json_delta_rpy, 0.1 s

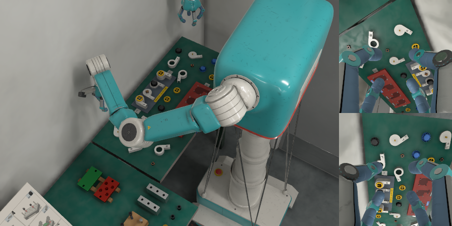R 460 -289 1055, 0 0 -100, -72 70 0, 51, tips 0 -32 123, 32 0 123, 0 32 123, -32 0 123. L 525 256 1058, 0 -1 -100, 98 21 0, 52, tips 0 33 123, 32 0 123, 0 -32 123, -32 0 123. Base. Camera -232 948 2415, 32 -46 -83, -86 -50 -6

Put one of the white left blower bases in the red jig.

{"right": {"position": {"x": 0.0, "y": -0.1, "z": -2.5}}, "left": {"position": {"x": -0.1, "y": 0.0, "z": -2.6}}}
